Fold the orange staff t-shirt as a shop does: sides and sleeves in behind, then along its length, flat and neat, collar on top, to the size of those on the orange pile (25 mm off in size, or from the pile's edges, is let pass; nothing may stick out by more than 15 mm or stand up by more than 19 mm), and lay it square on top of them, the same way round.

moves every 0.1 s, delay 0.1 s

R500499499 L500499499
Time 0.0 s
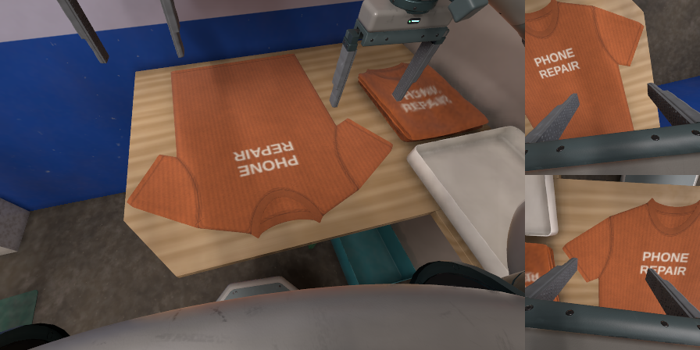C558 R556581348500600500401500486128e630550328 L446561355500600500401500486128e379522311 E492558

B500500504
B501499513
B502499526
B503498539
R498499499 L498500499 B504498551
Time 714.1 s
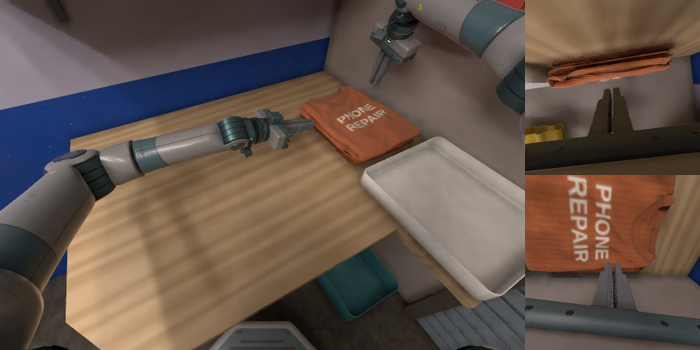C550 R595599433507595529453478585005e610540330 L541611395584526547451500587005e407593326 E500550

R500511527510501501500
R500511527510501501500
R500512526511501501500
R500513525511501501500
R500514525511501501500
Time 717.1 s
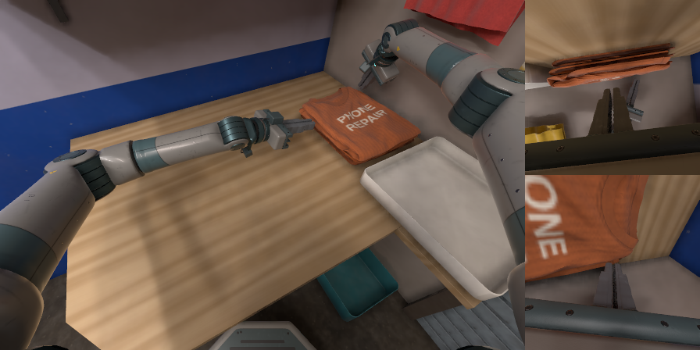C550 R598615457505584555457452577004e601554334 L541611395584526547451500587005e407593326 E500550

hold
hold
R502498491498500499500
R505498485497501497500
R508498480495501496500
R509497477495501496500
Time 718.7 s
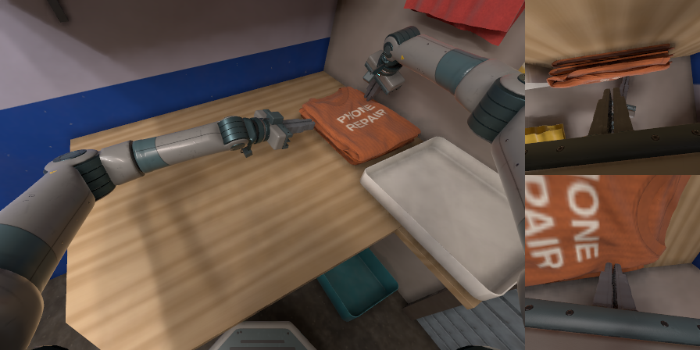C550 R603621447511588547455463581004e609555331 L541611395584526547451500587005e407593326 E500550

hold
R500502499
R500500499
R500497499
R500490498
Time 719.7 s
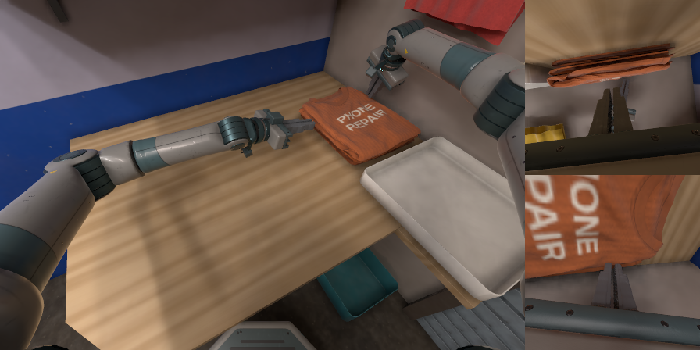C550 R603616446512588546455464581006e610553331 L541611395584526547451500587005e407593326 E500550

R495479479493500499500
R495481478493499499500
R493483476492499499500
R491484475492499499500
R490485473492499500500
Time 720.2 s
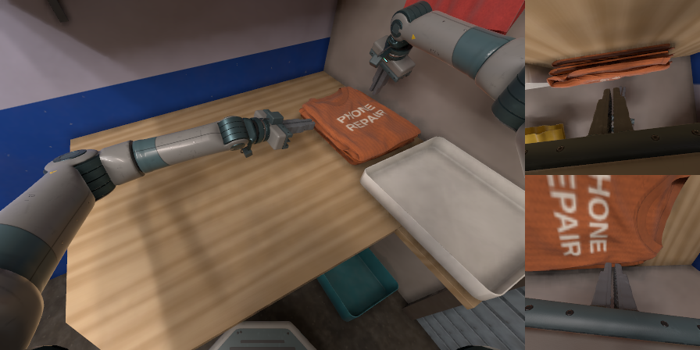C550 R602609438513591538453472584006e613547329 L541611395584526547451500587005e407593326 E500550

R489487473492499500500
R489489474492499500500
R489492475493499500500
R491494479494500500500e498492501
R493496484496500500500
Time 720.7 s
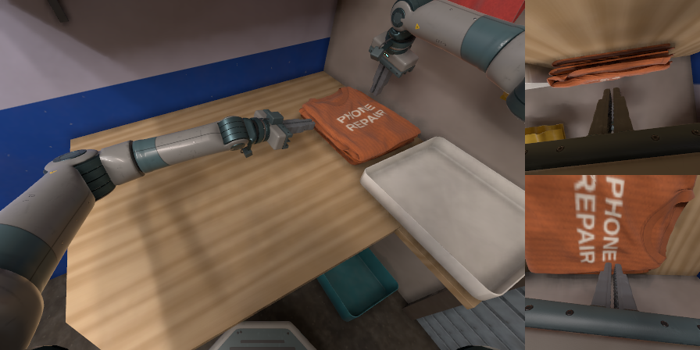C550 R598605429513595529452480586006e615543328 L541611395584526547451500587005e407593326 E500550

R495496490
R497498494
R498499496499500500500
hold
hold
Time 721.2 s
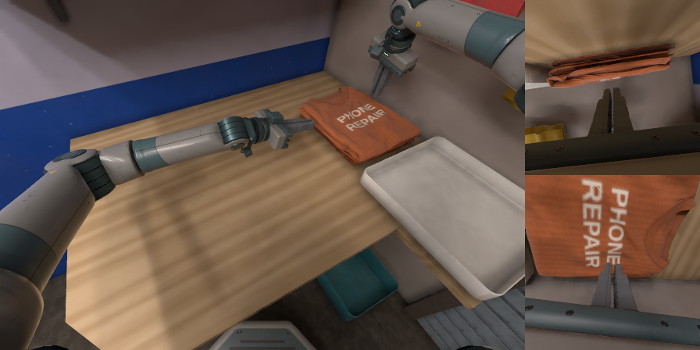C550 R597604426513596527452482586006e616541327 L541611395584526547451500587005e407593326 E500550

R499498499
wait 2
R498499495
R496499491499500500500
R493499484498500501500
R491499479497499501500
R488499472497499502500
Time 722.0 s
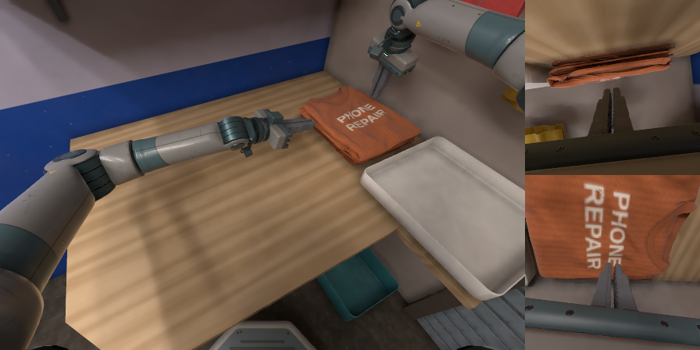C550 R596604424513596526452483586006e617541326 L541611395584526547451500587005e407593326 E500550

R486500468496499502500
R484501465495500503500
R483501464495500503500
R482502465495499503500
R483503464495499503500
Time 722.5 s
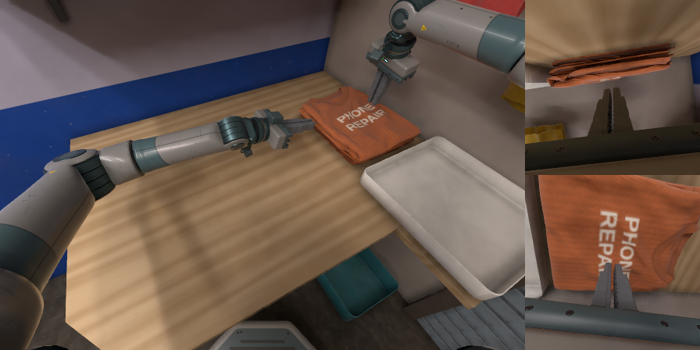C550 R591605413510597521452486587006e623541322 L541611395584526547451500587005e407593326 E500550

R483504465494499503500
R483504465494499503500
R482505466494500503500
R482505466495500503500
R482505466495499503500
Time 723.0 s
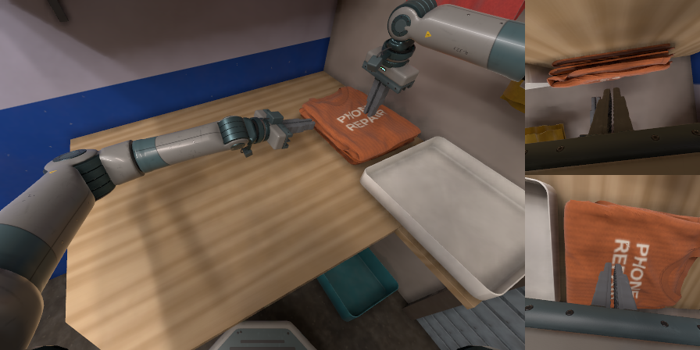C550 R584606400506599515452490587006e628541319 L541611395584526547451500587005e407593326 E500550

R482506466495499503500
R481506467494499503500
R481508468494499502500
R481510468494500502500
R482512469495500502500
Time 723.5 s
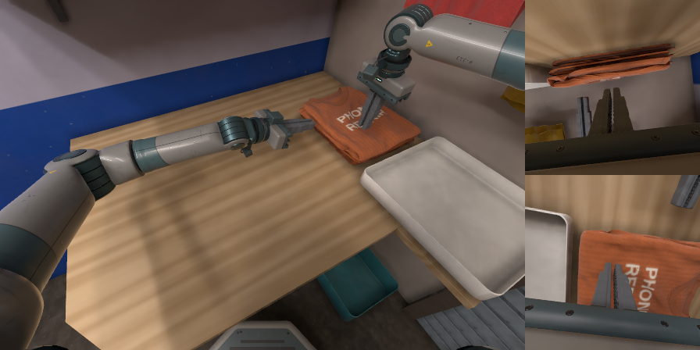C550 R578609388502600508451494587006e631543317 L541611395584526547451500587005e407593326 E500550

R484512472495500503500
R486512477
R490517484497500502500
R494522491
R497527495e498511502
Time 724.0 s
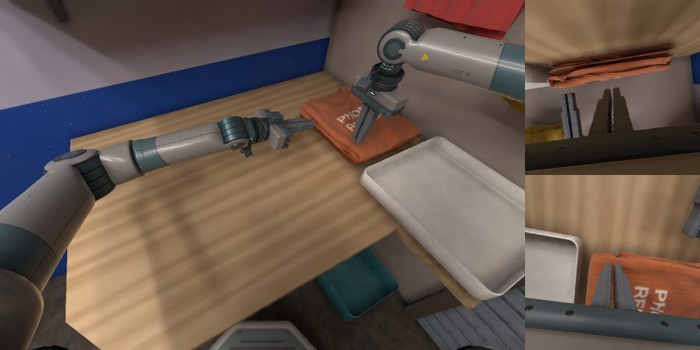C550 R572614378500600503451498587006e632546316 L541611395584526547451499587005e407593326 E500550

R498527497
R498523497
R498517497
R499511498
R500508498
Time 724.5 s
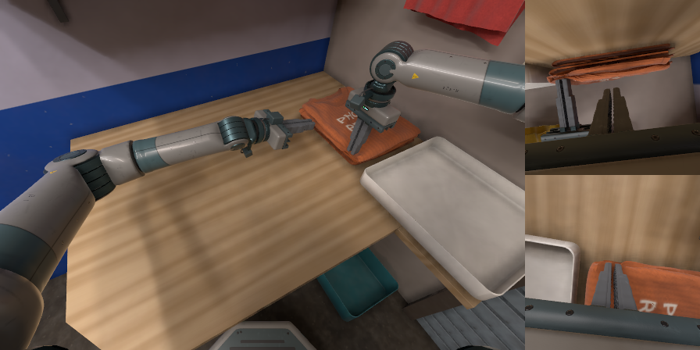C550 R571624377499600502451498587006e632550316 L541611395584526547451500587005e407593326 E500550

hold
hold
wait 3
R500503498
R500499498
R499492498
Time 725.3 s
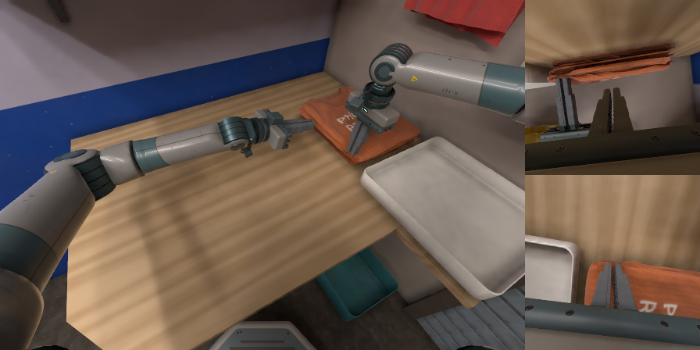C550 R572624378500600503451497587006e633550316 L541611395584526547451499587005e407593327 E500550

R499486498
R499481498
R500479499
R501479501501500499500
R502481504
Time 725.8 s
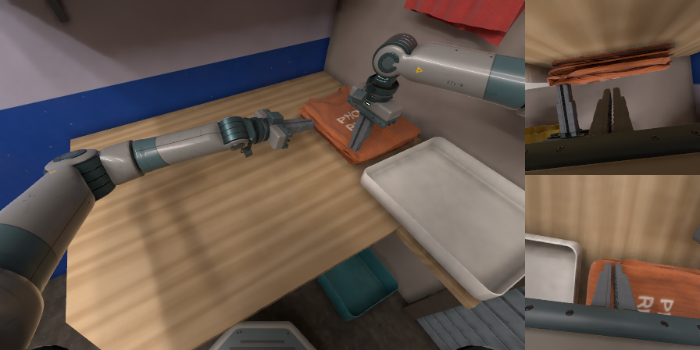C550 R571619377499600502451498587006e633548316 L541611395584526547451499587005e407593326 E500550

R504482507
R506483511501500499500
R509484514502500499500
R510486516
R512488519502500499500
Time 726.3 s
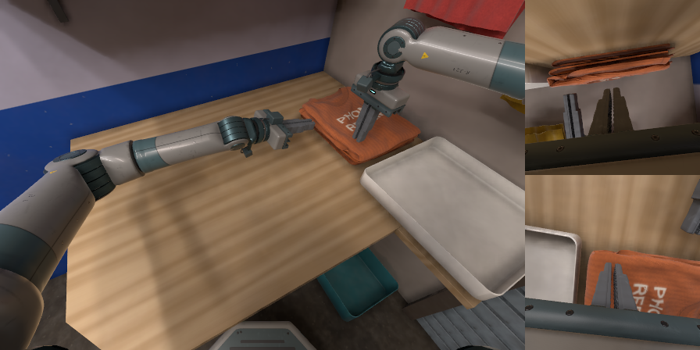C550 R574613381500600503451497587006e632545316 L541611395584526547451500587005e407593326 E500550

R513490520502500499500
R513491520
R512493519502500499500
R510495515
R507496512
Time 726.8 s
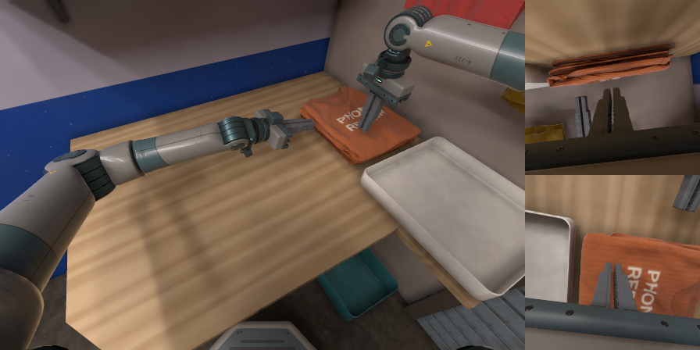C550 R579610388501600505451496587006e630544317 L541611395584526547451500587005e407593326 E500550

R504497507
hold
hold
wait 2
R497500498
R493502496
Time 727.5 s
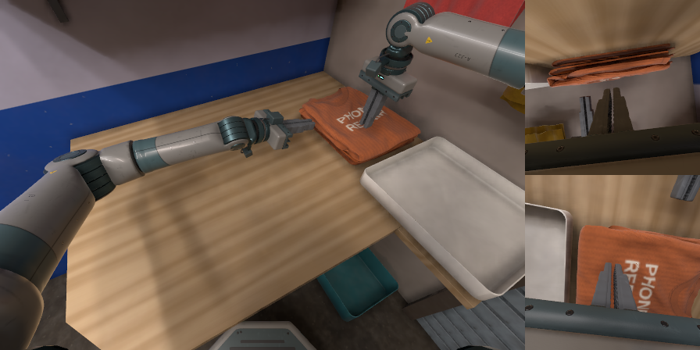C550 R580609391502600506451496587006e630544318 L541611395584526547451500587005e407593326 E500550

R489504494499500500500
R485505492
R482506490498500501500
R480506489498500501500
R480506489498500501500
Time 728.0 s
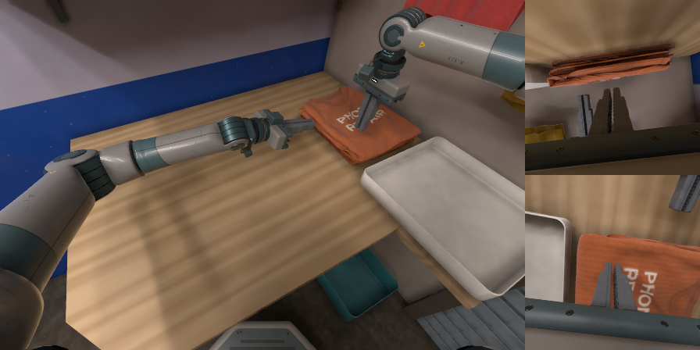C550 R576611389501600505451496587006e629544319 L541611395584526547451500587005e407593326 E500550

R480506490498500501500
R481507490498500501500
R481508490
R486514492499500501500e494506505
R491520495e495508504
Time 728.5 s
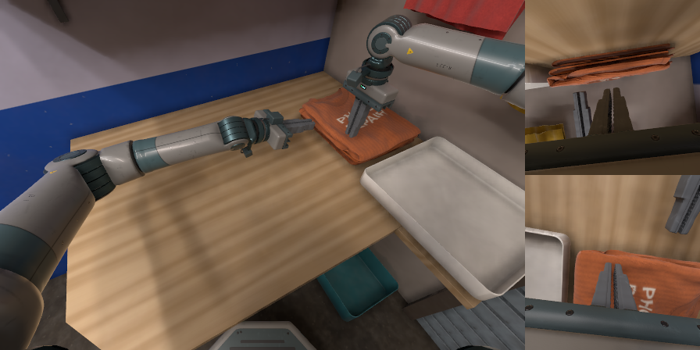C550 R569614385500600502451498587006e626546320 L541611395584526547451500587005e407593326 E500550

R496526497
R498528498
R499524499
R499517499
R499511499
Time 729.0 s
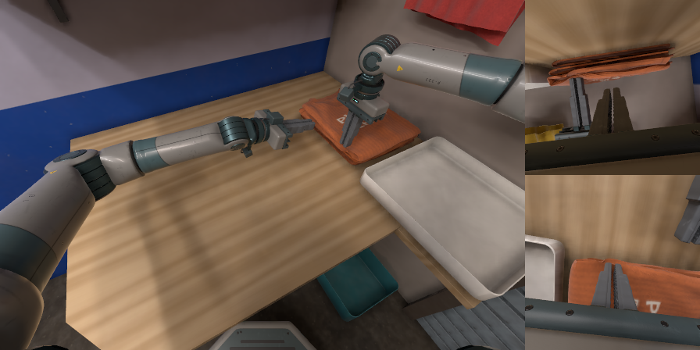C550 R567624385499600502451498587006e626550321 L541611395584526547451500587005e407593326 E500550

R499508499
hold
R500507499
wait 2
R500505498
R500502498
R500495498
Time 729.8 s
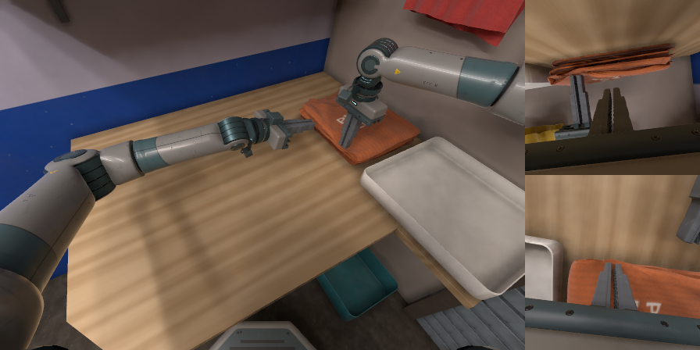C550 R567624385500600502451498587006e626550322 L541611395584526547451499587005e408593327 E500550

R500487499
R501480499
R503476500
R503480500
R501487500
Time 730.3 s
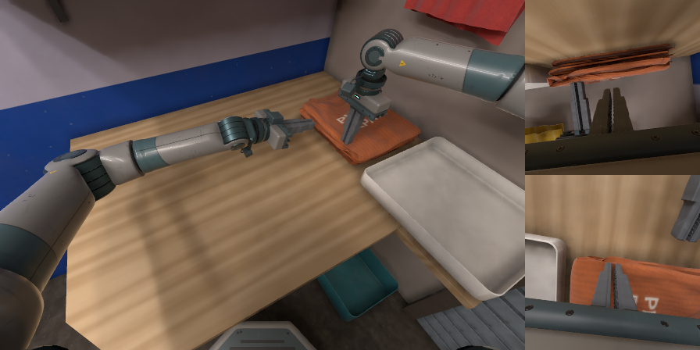C550 R568619385500600502451498587006e626548321 L541611395584526547451500587005e407593326 E500550

hold
hold
hold
hold
R508493502500500499508
R517488505501500498500
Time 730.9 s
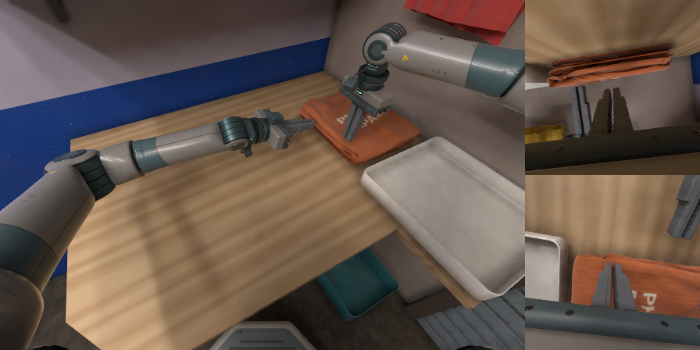C550 R568617385499600502451498587006e626547321 L541611395584526547451500587005e407593326 E500550

R526486508
R531488509502500497500
R533492511502500497500
R534495512502500497500
R535498512502501497500
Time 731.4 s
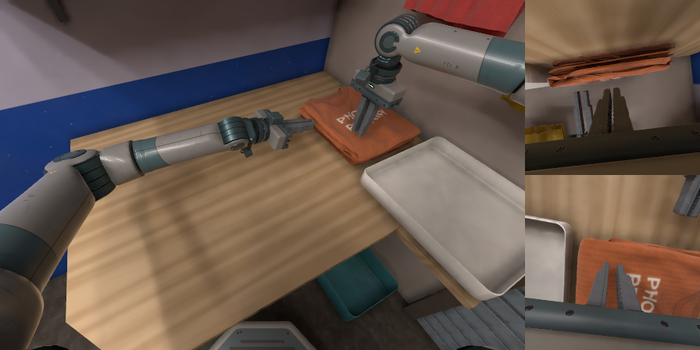C550 R577614388502600503451498587014e628545319 L541611395584526547451500587005e407593326 E500550

R535499512502501497500
R535499512503500497500
R536500513503500497500
R536500513503500497500
R536501514503500497500
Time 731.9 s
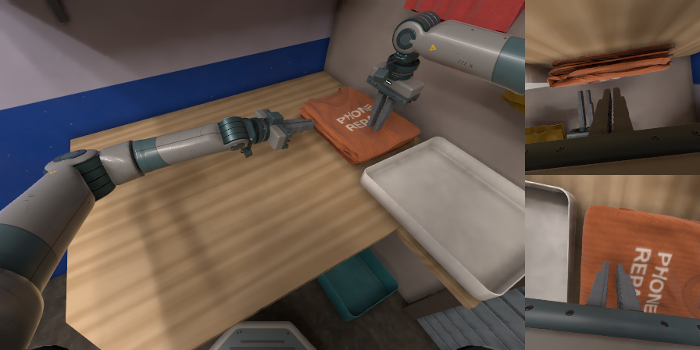C550 R590613393505600506452497587014e631545316 L541611395584526547451500587005e407593326 E500550

R532501513502500497500
R528502510502500497500
R519509506
R511517502e499505501
R505524499e499508501
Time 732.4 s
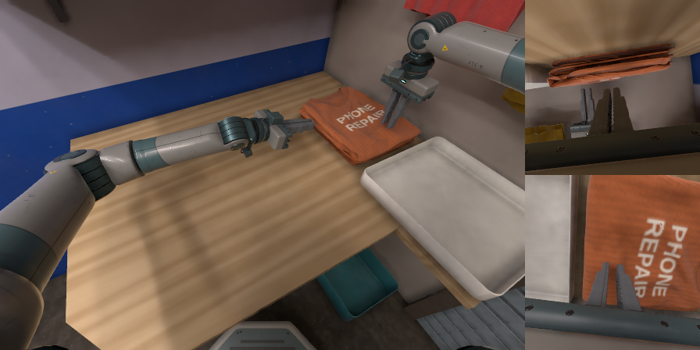C550 R603615398509599508451497587014e633547315 L541611395584526547451500587005e407593326 E500550

R502526498e499510501
R500522497
R500517497
R500511497
R500508498
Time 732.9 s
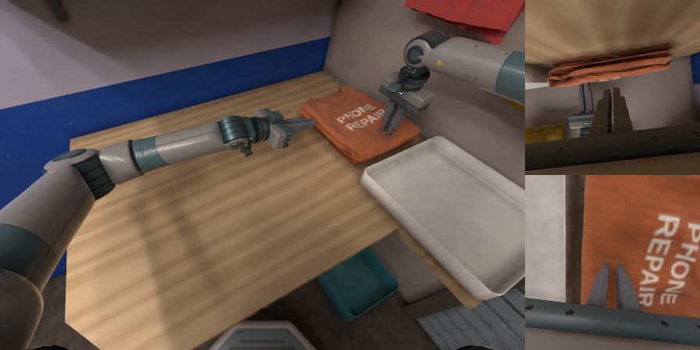C550 R604623398509599509451497587014e634548315 L541611395584526547451499587005e407592326 E500550

hold
R500506498
R500504498
R500501498
R500494498
R499487498
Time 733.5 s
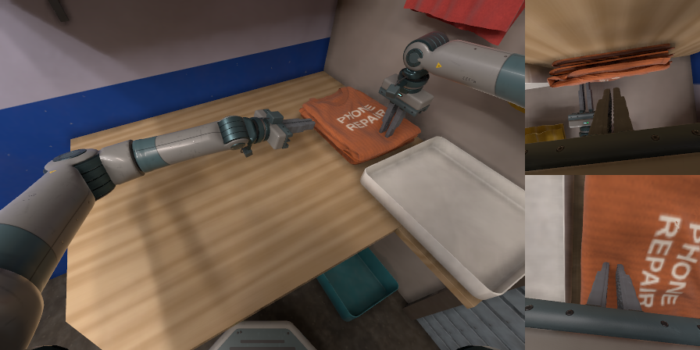C550 R604623398509599509451496587014e634549315 L541611395584526547451500587005e407592327 E500550

R498479498
R497473498
R496470498
R495470499
R494472501501500500500
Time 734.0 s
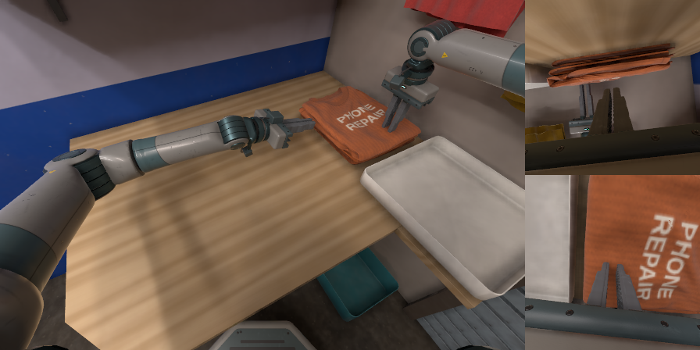C550 R603617398509599509451496587014e634546314 L541611395584526547451499587005e407592326 E500550

R493473503
R491473505502500500500
R490474507
R488475509502500500500
R487476511
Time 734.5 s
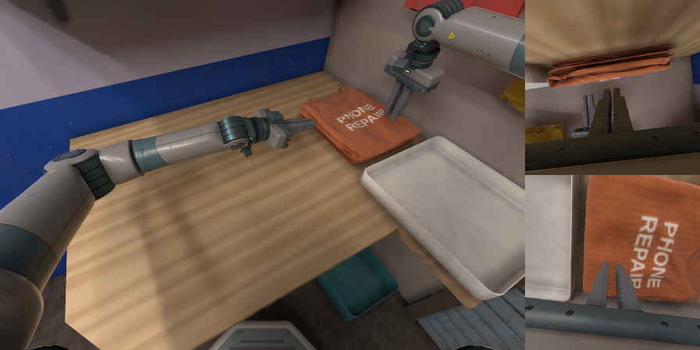C550 R601607399509599510451495587014e632542315 L541611395584526547451500587005e407592326 E500550

R486478512
R487481511501500500500
R489485509
R491489507
R495492504501500500500
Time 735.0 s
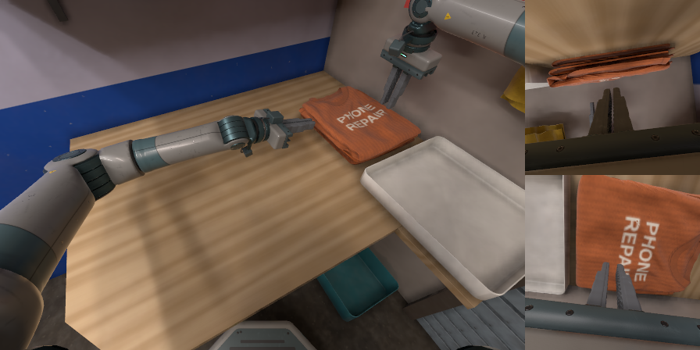C550 R597599404509599512451494587014e628538319 L541611395584526547451500587005e407592326 E500550

R497495502
hold
hold
hold
R498497497501500500506 L497497497500500500515
R497494494501500500520 L494495495499500501529
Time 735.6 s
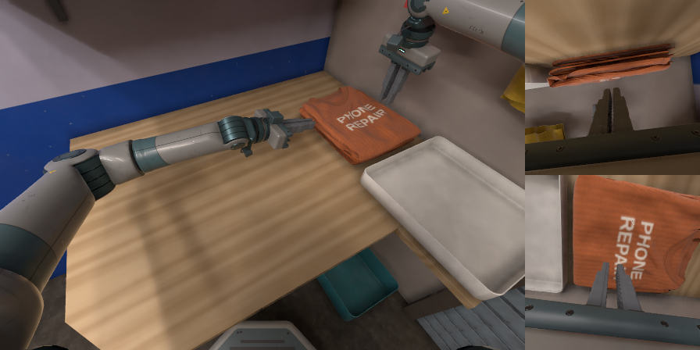C550 R596598405509599512452493587014e626537320 L541611395584526547451500587005e407592326 E500550

R495490490 L490493492
R493486486500500501513 L486490489499501502513
R491483481500500501500 L482489485498501503500
R490481477501500501514 L478486482497501504514
R488482473501500501500 L477485479497500505500
